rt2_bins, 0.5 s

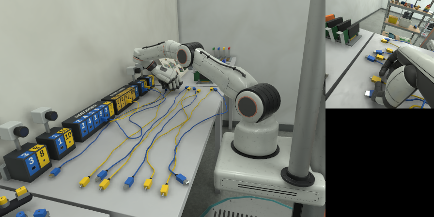R 544 -507 8, -2 -37 -93, -100 3 1, 7, tips 25 46 155, 25 88 157, 9 62 106, -14 57 94, -30 55 85. Base. Camera 86 826 429, 35 -87 -36, -94 -34 -8

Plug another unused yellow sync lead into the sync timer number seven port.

0 116 128 126 128 127 124 239 127 127 128 128 128 128 128 128 128 128 128 128 128 128 128 128 128 128
